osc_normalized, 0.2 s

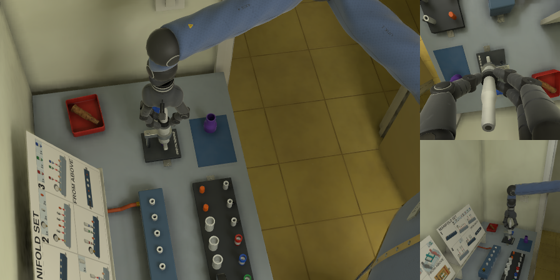R 854 -98 958, 0 0 -100, 91 42 0, 21, tips 0 -26 176, 15 15 177, -15 19 178. Base. Camera 364 720 2558, 19 -45 -87, -88 -47 5

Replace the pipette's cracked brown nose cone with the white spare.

[0.000, 0.000, 0.000, -0.013, -0.004, -0.437, 0.92, 0.000, 0.000, 0.000, 0.000, 0.000, 0.000, 0.000, 0.000, 0.000, 0.000, 0.000, 0.000]
